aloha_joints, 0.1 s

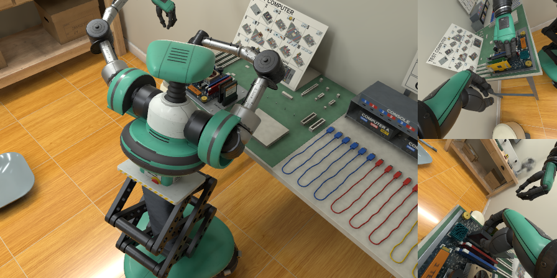R joints 135 5 -99 96 93 -46 19, 451 211 941, 23 -1 -97, 25 97 5, 19, tips 15 30 124, 23 64 125, 6 64 125, -10 41 57, -22 41 52. L joints -32 117 62 64 138 -95 -70, 544 403 1023, 0 1 -100, -26 97 1, 6, tips 15 -37 125, 23 -57 126, 6 -57 125, -10 -40 66, -21 -39 60. Torso joints 126. Base. Camera -629 -651 1964, 55 39 -74, 57 -82 -1
[-0.552, 2.043, 1.076, 1.123, 2.403, -1.659, -1.217, 0.06, 0.015, -0.037, 0.125, 0.023, -0.057, 0.126, 0.006, -0.057, 0.125, -0.010, -0.040, 0.066, -0.021, -0.039, 0.060, 2.363, 0.083, -1.728, 1.679, 1.631, -0.802, 0.327, 0.20, 0.015, 0.030, 0.124, 0.023, 0.064, 0.125, 0.006, 0.064, 0.125, -0.010, 0.041, 0.057, -0.022, 0.041, 0.052, 0.126, 0.000, 0.000, 0.000]

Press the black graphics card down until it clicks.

[-0.552, 2.043, 1.076, 1.123, 2.403, -1.659, -1.217, 0.06, 0.015, -0.036, 0.125, 0.023, -0.057, 0.126, 0.006, -0.058, 0.126, -0.010, -0.040, 0.066, -0.021, -0.039, 0.060, 2.369, 0.085, -1.711, 1.671, 1.647, -0.818, 0.315, 0.25, 0.015, 0.027, 0.124, 0.023, 0.066, 0.125, 0.006, 0.066, 0.125, -0.010, 0.041, 0.062, -0.021, 0.040, 0.055, 0.126, 0.000, 0.000, 0.000]
